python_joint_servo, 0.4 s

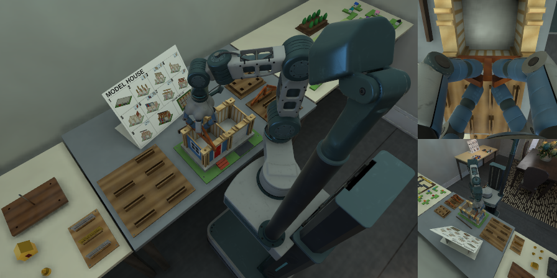R joints 43 -89 -4 115 0 67 -90, 392 105 1016, 2 2 -100, -71 70 0, 23, tips 0 -21 157, 22 0 157, 0 21 157, -21 0 158. Torso joints 573. Base. Camera -103 470 1819, 44 -36 -82, -64 -77 0
arm.servo_j([0.757, -1.562, -0.067, 2.012, 0.007, 1.173, -1.569])
arm.gripper.move(0.023)
arm.move_thumb(0.000, -0.021, 0.157)
arm.move_index(0.022, 0.000, 0.157)
arm.move_middle(0.000, 0.021, 0.157)
arm.move_ring(-0.021, 0.000, 0.158)
torso.move(0.573)
base.move(0.000, 0.000, 0.000)

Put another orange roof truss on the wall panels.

arm.servo_j([0.748, -1.550, -0.094, 1.973, 0.008, 1.238, -1.569])
arm.gripper.move(0.031)
arm.move_thumb(0.000, -0.025, 0.157)
arm.move_index(0.025, 0.000, 0.157)
arm.move_middle(0.000, 0.025, 0.157)
arm.move_ring(-0.025, 0.000, 0.157)
